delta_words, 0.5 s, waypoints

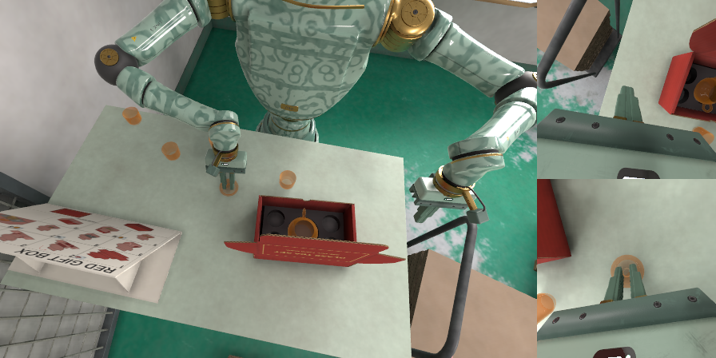R -97 745 335, -2 94 -34, -100 0 7, 12. L 398 614 196, -2 96 -26, -100 0 8, 0. Base. Camera 771, 3 90 43, 100 -4 0

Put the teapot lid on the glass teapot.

R up 42 tipaway 0 close 12 L right 0 open 1 B500500500
